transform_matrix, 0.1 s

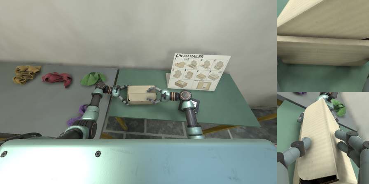R 458 -79 130, 26 91 -33, 85 -6 52, 42, tips 0 -29 145, 12 28 147, -12 33 147. L 514 77 34, 1 -88 -47, -100 -1 0, 126, tips 0 87 138, 12 -84 140, -12 -82 142. Base. Head 0 58. Camera 121 0 713, 53 0 -85, 0 -100 0
right matrix: -0.450 0.853 0.264 0.458 0.421 -0.058 0.905 -0.079 0.788 0.518 -0.333 0.130; gripper: 0.042; thumb: 0.000 -0.029 0.145; index: 0.012 0.028 0.147; middle: -0.012 0.033 0.147
left matrix: 0.006 -1.000 0.013 0.514 -0.469 -0.015 -0.883 0.077 0.883 -0.001 -0.469 0.034; gripper: 0.126; thumb: 0.000 0.087 0.138; index: 0.012 -0.084 0.140; middle: -0.012 -0.082 0.142
base: 0.000 0.000 0.000
head: -0.002 1.014

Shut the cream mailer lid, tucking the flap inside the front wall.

right matrix: -0.450 0.853 0.265 0.459 0.421 -0.059 0.905 -0.079 0.787 0.519 -0.333 0.130; gripper: 0.041; thumb: 0.000 -0.028 0.145; middle: -0.012 0.032 0.146
left matrix: 0.006 -1.000 0.014 0.514 -0.469 -0.015 -0.883 0.077 0.883 -0.001 -0.469 0.034; thumb: 0.000 0.086 0.138; index: 0.012 -0.086 0.140; middle: -0.012 -0.075 0.146
